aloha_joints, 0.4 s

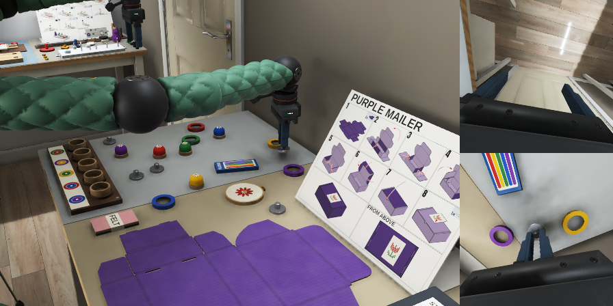R joints 89 30 -95 57 -88 85 -139, 1030 -294 55, 0 0 -100, 25 97 0, 13. L joints 99 58 -89 95 95 -98 37, 811 416 232, 0 0 -100, 0 100 0, 110. Torso joints 554. Base. Camera 321 -1417 647, 39 81 -43, 90 -44 -1
[1.732, 1.019, -1.554, 1.660, 1.663, -1.709, 0.648, 1.00, 1.557, 0.529, -1.650, 0.991, -1.541, 1.482, -2.423, 0.12, 0.554, 0.000, 0.000, 0.000]

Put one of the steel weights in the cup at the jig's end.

[1.731, 1.018, -1.554, 1.659, 1.663, -1.709, 0.648, 1.00, 1.602, 0.618, -1.636, 1.264, -1.537, 1.524, -2.276, 0.00, 0.553, 0.000, 0.000, 0.000]
